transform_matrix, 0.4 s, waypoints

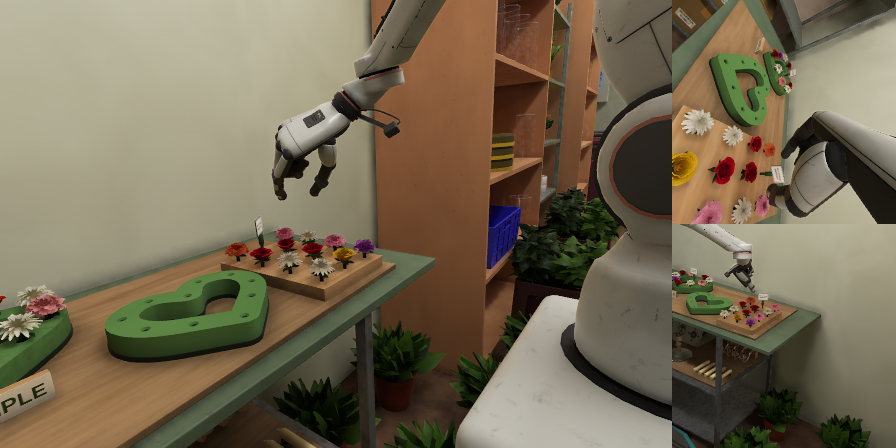R 682 -149 203, 51 -21 -84, 41 91 1, 32, tips 22 30 176, 21 104 178, 9 62 105, -14 57 94, -30 56 85. Base. Camera 92 404 318, 64 -73 -24, -76 -65 -6
matrix: -0.761 0.407 0.506 0.682 0.346 0.913 -0.215 -0.149 -0.550 0.012 -0.835 0.203; gripper: 0.032; thumb: 0.022 0.030 0.176; index: 0.021 0.104 0.178; middle: 0.009 0.062 0.105; ring: -0.014 0.057 0.094; little: -0.030 0.056 0.085
base: 0.000 0.000 0.000

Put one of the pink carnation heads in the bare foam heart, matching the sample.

matrix: -0.592 0.723 0.356 0.658 0.619 0.691 -0.375 -0.231 -0.516 -0.002 -0.856 0.125; gripper: 0.033; thumb: 0.022 0.028 0.177; index: 0.021 0.105 0.178; middle: 0.008 0.062 0.105
